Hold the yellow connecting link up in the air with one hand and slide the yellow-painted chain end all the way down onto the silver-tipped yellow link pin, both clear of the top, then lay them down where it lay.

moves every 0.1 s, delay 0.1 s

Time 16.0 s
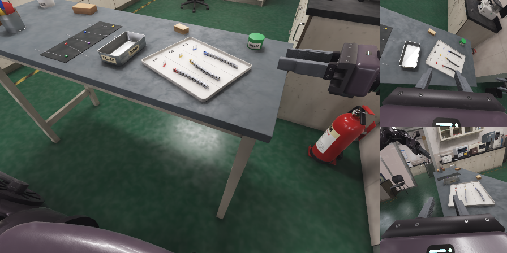C549 R541552338418517554556515581040e622576235 L450527379552571548585467458049e396503272

R475521541498505495500 L521538518505502501500
R475521540498505495500 L521538518505503501500
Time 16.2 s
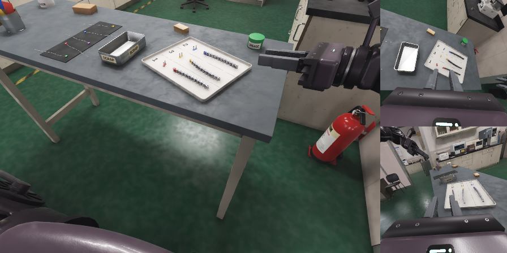C549 R534558350421522557560514578029e616575248 L456538385552570550584470455022e394508277

R475521540497505495500 L521538518505503502500
R476521540497506495500 L522538518506502502500
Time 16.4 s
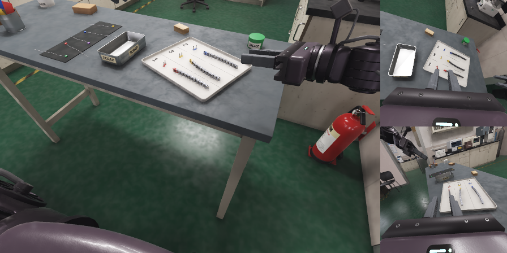C549 R529562357423525558563514577029e614575252 L460544388552569550583472453022e394509280

R476521540497506495500 L522538519506502501500
R475521540497506494500 L521538518506503502500
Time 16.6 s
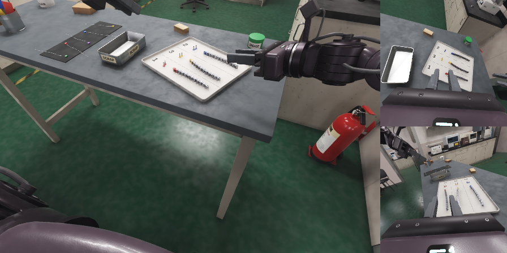C549 R522568368427531561567513573029e606573263 L466555394552567553583476450022e395512287

R475521540497507494500 L521538519507503502500
R476522540496508493500 L521538519507504502500
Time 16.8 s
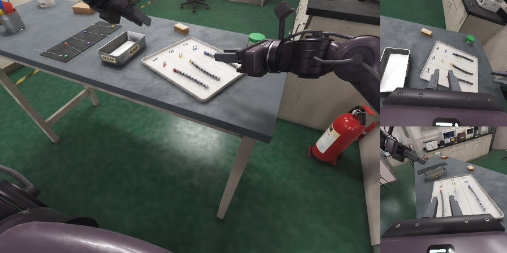C549 R518572375431535563570511571029e602572267 L469562397552566554582479447022e396512289

R476522540496508492500 L521538519508504502500
R477522539495509491500 L521538519510504503500
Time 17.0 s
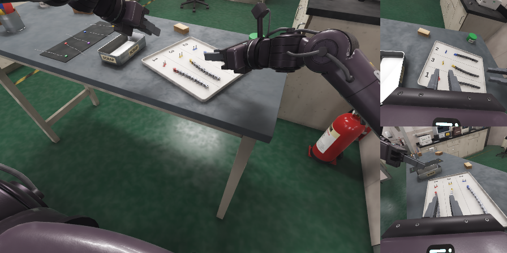C549 R512577384436541565574509566029e594569274 L474570401553564556581483444022e399514295

R478523536494510490500 L520537518510505503500
R483518528495510491500 L516530514510505503500
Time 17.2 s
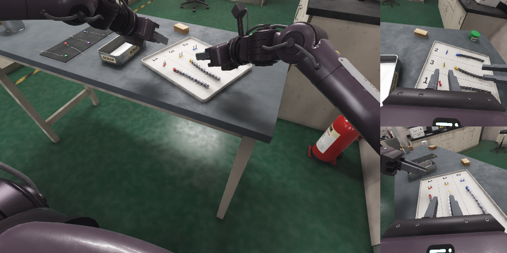C549 R507582393444548567579507561029e585565280 L479579406553561559579489440022e402515300

R489513518496509492500 L511521509509505503500
R494508509497507494500 L507511504507504502500
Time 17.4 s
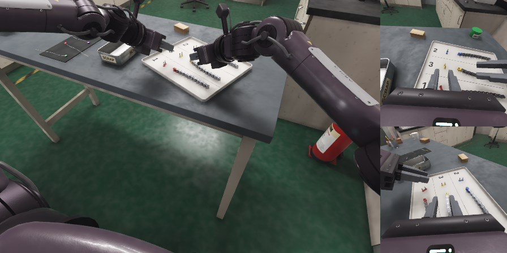C549 R503587399454555569584502554029e571559285 L483587409554558561576496436022e406518306

R497504504498505496500 L504506502505502502500
R500502500
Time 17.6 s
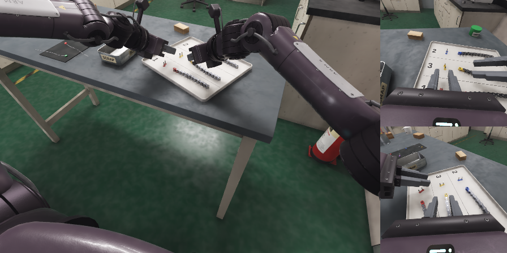C549 R502588401459558570586500551029e567557286 L483588410555556562575500434022e407519307

R501500499 L501500500
hold
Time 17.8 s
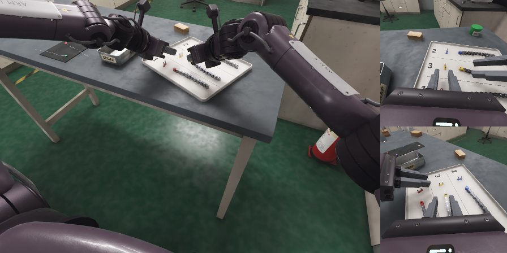C549 R502589401459558570586500550029e566557286 L484589410554556563575500434022e407519308

R500499498500500500500
hold
hold
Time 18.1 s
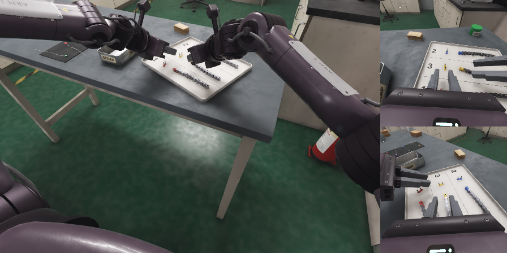C549 R502589401459559570586500550029e566557286 L484589410554556563575500434022e407519308

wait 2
L500498498
R501498497 L501497497
hold
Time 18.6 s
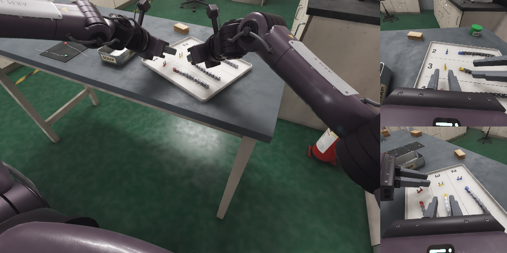C549 R502589401459559570586500550029e566557286 L484588410554556563575500434022e407519308

hold
hold
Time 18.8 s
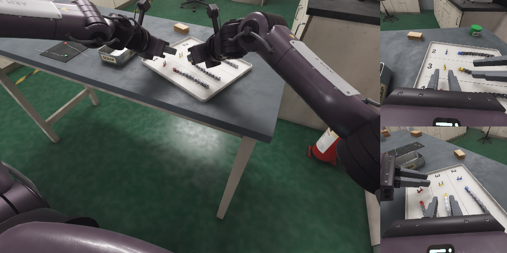C549 R502588401459559570586500550029e566557286 L484588410554556563575500434022e407519308

R499503502 L505503502500502500500
R498506506 L509506505500504500500
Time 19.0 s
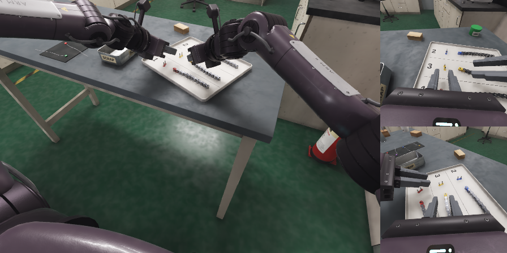C549 R502589401459558570586500550029e566557286 L484588410555556562575500434022e407519308

R498508508 L510508506500504500500
R498508507 L510509506500504500500
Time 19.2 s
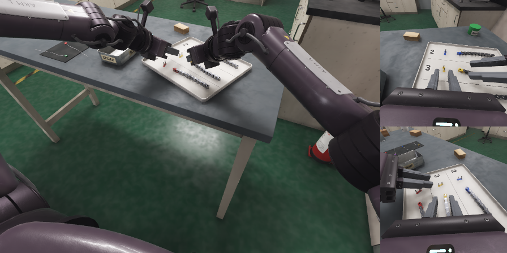C549 R501591403459559570586500550029e564557286 L486590412557556560573500432022e409519310

R498507506 L509508504501504500500
R499507504 L507506502
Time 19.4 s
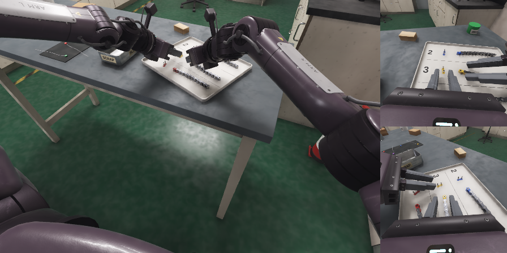C549 R501593405459559570586500550029e558556287 L489593414559556558570500429022e412521313

R499505501 L504504502500501499500
R499503500 L503502501
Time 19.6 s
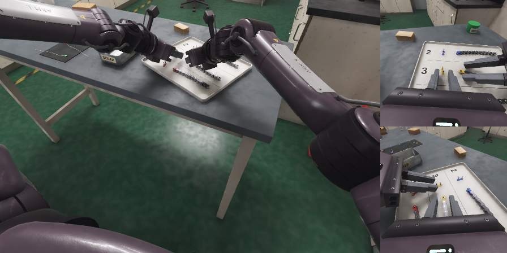C549 R500595406459559570586500550029e556556287 L490594415560556558570500428022e413521314

hold
L501499499
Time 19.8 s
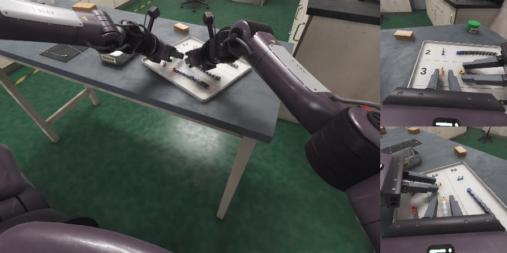C549 R500595407459559570586500550029e555556287 L490595415560556558569499428022e414522314

hold
R501499497500500500471 L500499499500500501478
hold
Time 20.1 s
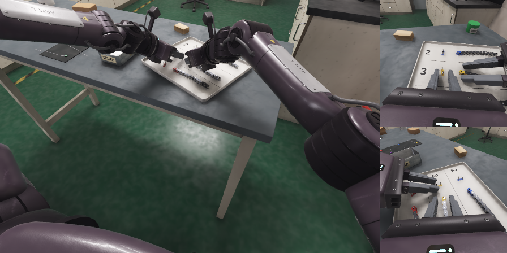C549 R500595407459558570586500550029e555556287 L490595415560556558570499428022e414522315

hold
hold
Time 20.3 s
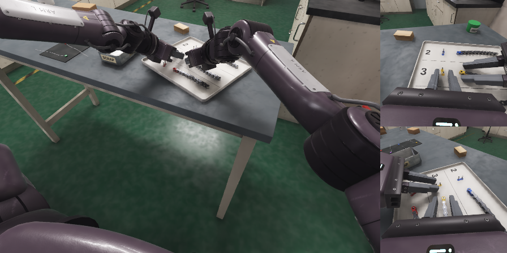C549 R500595407459559570586500550029e554556287 L490595415560556557569500428022e414522315

hold
hold
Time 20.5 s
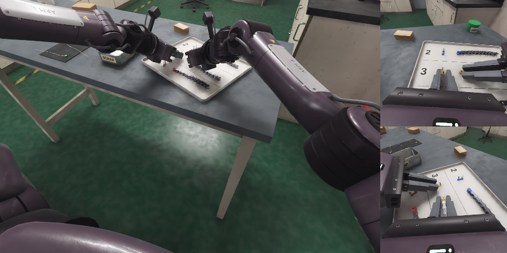C549 R500595407459559570586500550010e554556287 L490595415560556557569500428005e414522315

hold
hold
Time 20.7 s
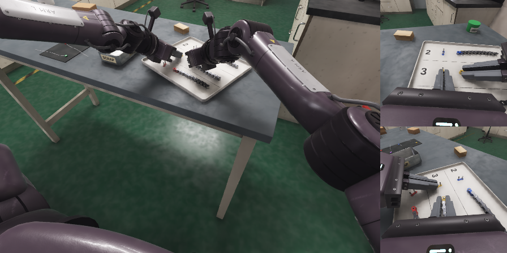C549 R500595407459559570586500550009e554556287 L490595415560556558570500428003e414522315

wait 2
R501499496
hold
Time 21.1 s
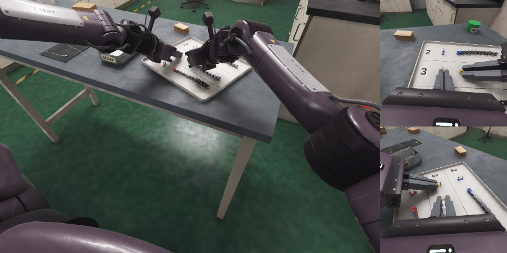C549 R500595407459559570586500550009e554556287 L490595415560556558570500428003e414522315

R501499496
hold
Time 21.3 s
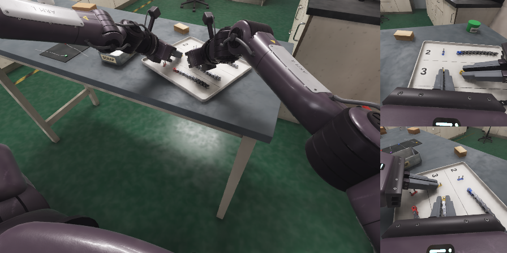C549 R500595407459559570586500550009e555556287 L490595415560556558570500428003e414522315

hold
R502491496 L500488497501502500500
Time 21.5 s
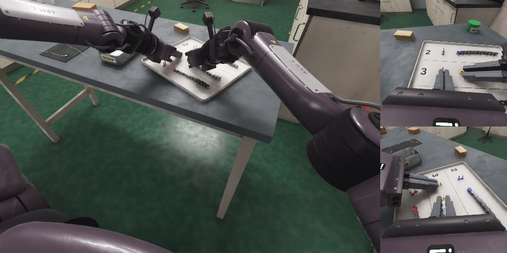C549 R500595407459559570586500550009e556557287 L490595415560556558570500428003e414522315

R503481495500499500500 L501478496501505500500
R507471490500496500500 L502470492500512500500
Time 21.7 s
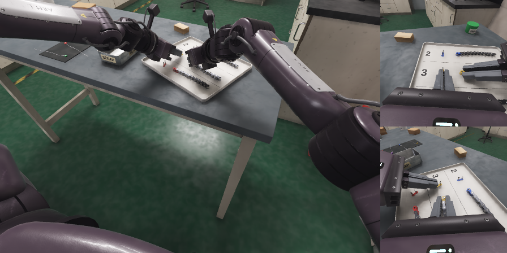C549 R501591406459559570586500551009e557555287 L490590414562556556567500426003e413520313

R510466484500493500500 L503467488500519500500
R515465479500491500500 L505467484500523500500
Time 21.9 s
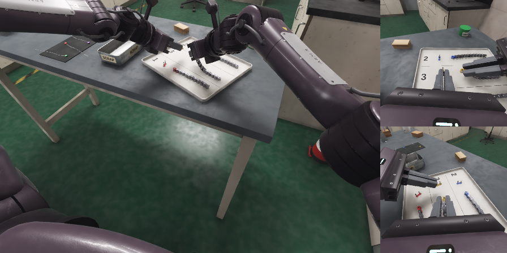C549 R503584403456559568583500555009e562552287 L491583412569555547556500417003e412519312

R518464474500489500500 L506470480500525500500
R520466471500488500500 L508472477500525500500
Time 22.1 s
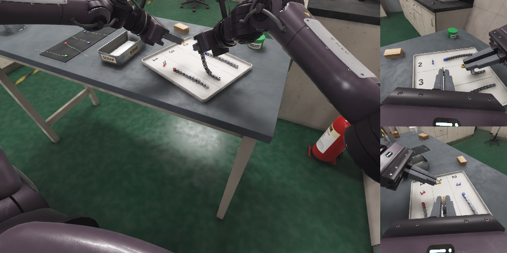C549 R505578400452559565580500560009e566551286 L492578409575556536544500410003e412518312

R520467469499488500500 L509474474500525500500
R519470467499488500500e522493492 L510476472500525500500
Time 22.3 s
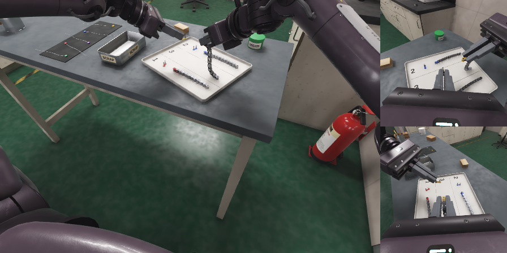C549 R510571393446559561575499567009e573548284 L493572404580556522526500403003e413518312

R518473467500488500500 L511480471499525500500
R515477469500488501500 L514483470499525500500
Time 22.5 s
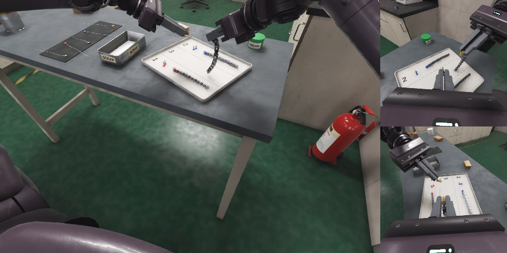C549 R515563385440559554567499574009e582546281 L496566397583556502502500400003e415518314

R511480472499488501500 L515486471500524500500
R505486478499491500500 L515489474500523499500
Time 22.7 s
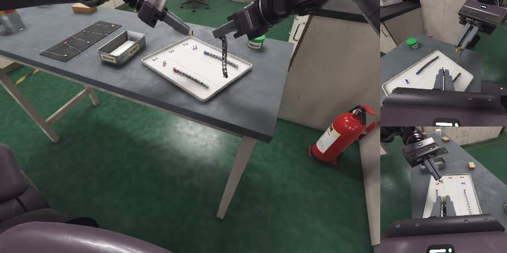C549 R518559379435559549560500580009e585545280 L499563391582556486483500401003e418519316

R501491484500495500500 L515492477500521499500
R499496490500497500500 L514495481500518500500
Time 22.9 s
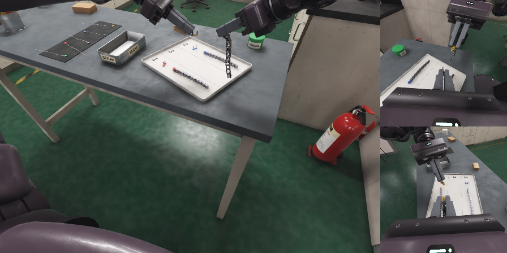C549 R518557376433559546557500582009e587544279 L503562386579556473467500406003e421521319

R500499495 L513496485500514500500
L511497488500510500500
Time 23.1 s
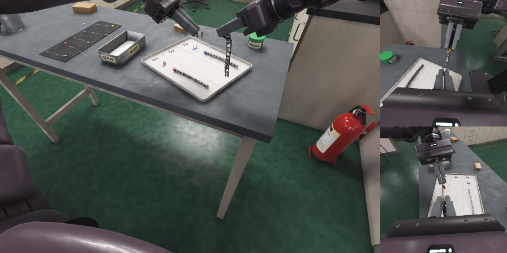C549 R518556375433559545556500583009e587544279 L505561383575556464457500410003e425523321

L509498490500506500500
L506499494500503500500
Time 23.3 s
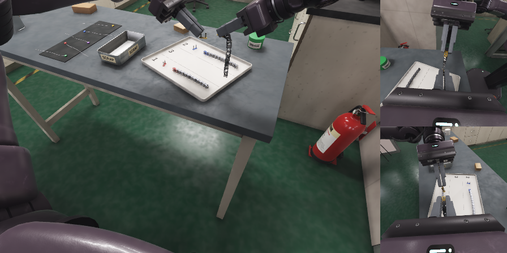C549 R518557375433559545556500583009e587544279 L507561381573556460452500412003e426523322

L502499497
hold
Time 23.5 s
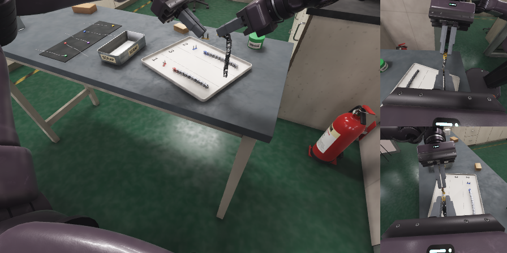C549 R518556375433559545556500583009e587544279 L508561381572556459451500413003e427524322

hold
hold
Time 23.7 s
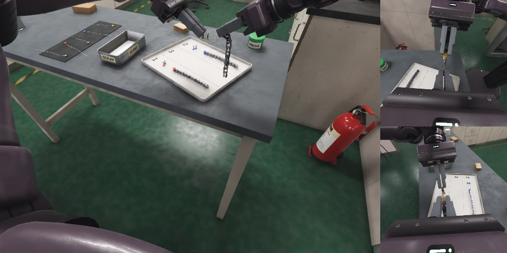C549 R518556375433559545556500583009e587544279 L508561381573556459451500413003e427524322

hold
hold
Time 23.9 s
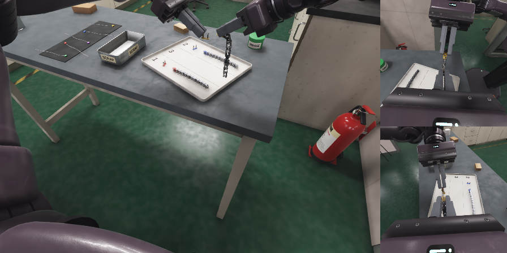C549 R518556375433559545556500583009e587544279 L508561381573556459451500413003e427524322

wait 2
R500499499
hold
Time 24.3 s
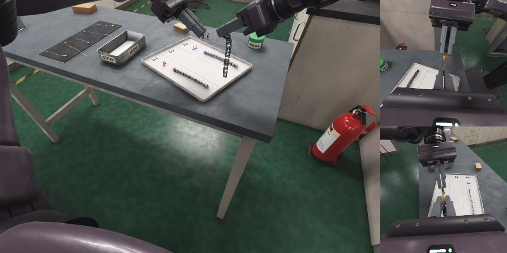C549 R518556375433559545556500583009e587544279 L508561381573556459451500413003e427524322

hold
hold
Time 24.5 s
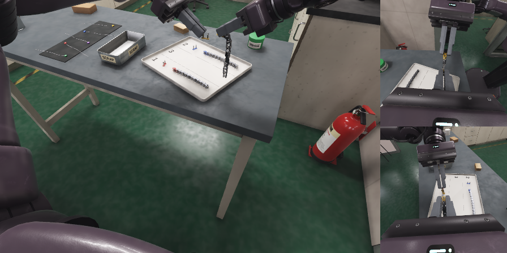C549 R518556375433559545556500583009e587544279 L508561381573556459451500413003e427524322

R501499498
hold
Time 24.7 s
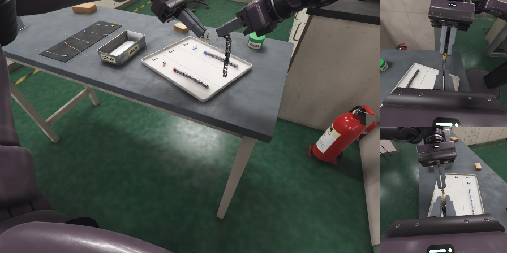C549 R518556375433559545556500583009e587544279 L508561381573556459451500413003e427524322

hold
hold
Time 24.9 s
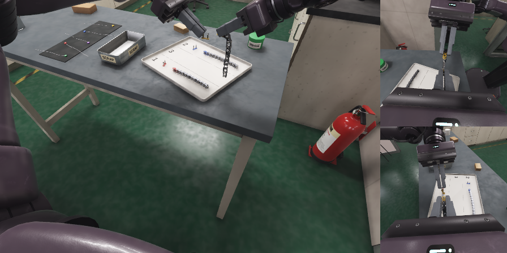C549 R518556375433559545556500583009e587544279 L508561381573556459451500413003e427524322

hold
R495499502
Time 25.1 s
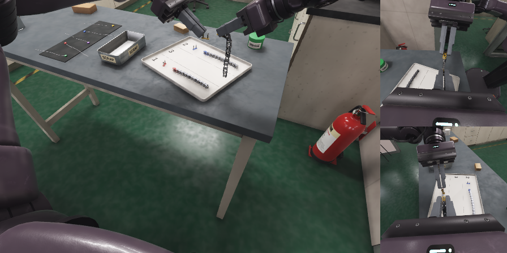C549 R518556375433559545556500583009e587544279 L508561381573556459451500413003e427524322

R489499505500500499500
R487500506499500498500
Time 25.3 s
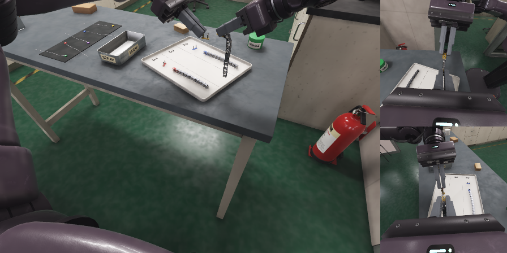C549 R517556376433559545556500583009e586543279 L508561381573556459451500413003e427524322

R489500506499500498500
R493499504
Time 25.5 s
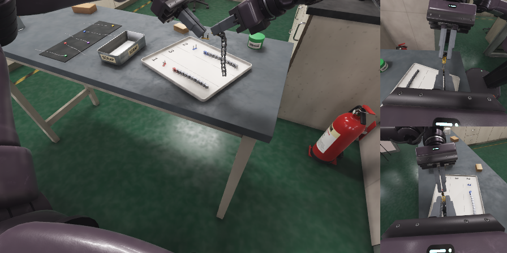C549 R514557378434560544556500583009e582541281 L508561381573556459451500413003e427524322

R496499501
R499500499
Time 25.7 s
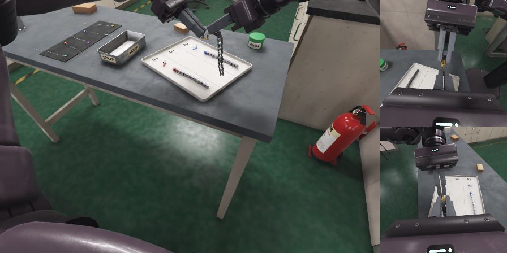C549 R512557379434561544556500583009e579539282 L508561381573556459451500413003e427524322

R500501498
hold
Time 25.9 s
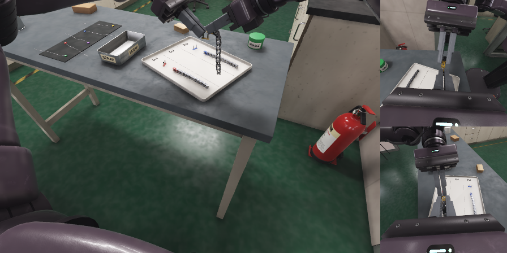C549 R512557379434561544556500583009e578539282 L508561381573556459451500413003e427524322

hold
hold
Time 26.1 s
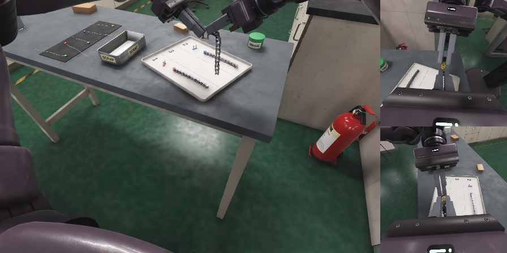C549 R511557379434561544556500583009e578540282 L508561381573556459451500413003e427524322

hold
hold
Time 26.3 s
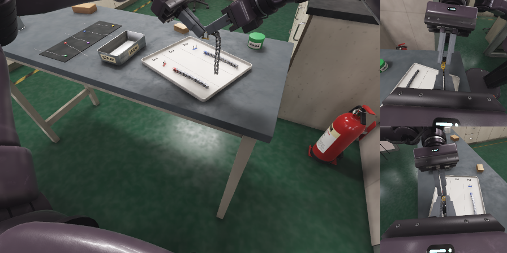C549 R511557379434561544556500583009e579540282 L508561381573556459451500413003e427524322

hold
hold
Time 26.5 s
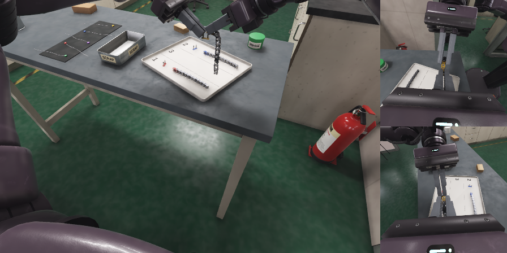C549 R511557379434561544556500583009e579540282 L508561381573556459451500413003e427524322

hold
hold
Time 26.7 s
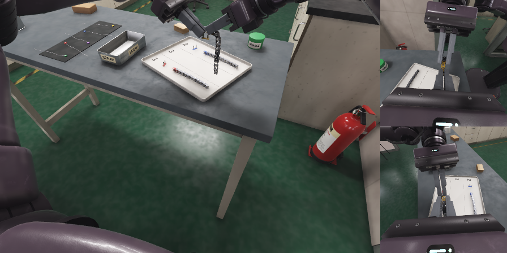C549 R511557379434561544556500583009e579540282 L508561381573556459451500413003e427524322

R501500498
hold
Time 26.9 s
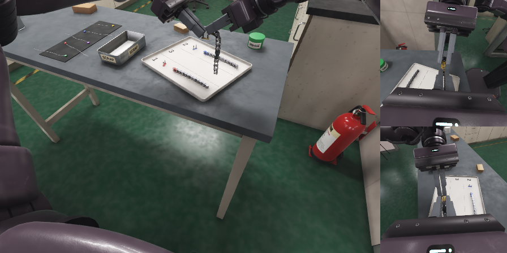C549 R511557379434561544556500583009e579540282 L508561381573556459451500413003e427524322

R501501499
R500501498
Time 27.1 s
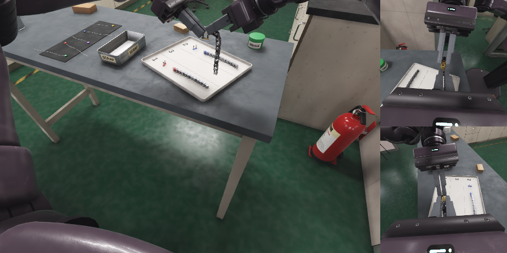C549 R512557379434561544556500583009e578540282 L508561381573556459451500413003e427524322

R500501498
R500501498
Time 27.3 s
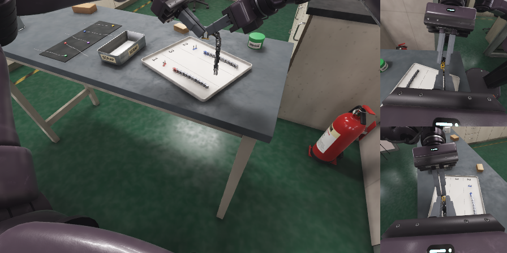C549 R512558379434561544556500583009e579540282 L508561381573556459451500413003e427524322

hold
R501500498
